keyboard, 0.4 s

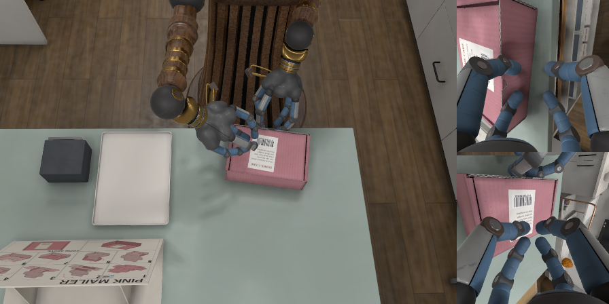R 95 1048 490, 74 68 -3, 45 -52 -73, 20, tips 0 -20 179, 20 0 179, 0 20 179, -19 0 179. L 172 1155 603, -22 78 -59, -69 31 66, 57, tips 0 39 179, 39 0 179, 0 -38 179, -39 0 179. Base. Camera 2040, 3 92 40, 100 -4 0

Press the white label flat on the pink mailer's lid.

R> d31 f4 s8 q3 l1 L> a3 s8 q1
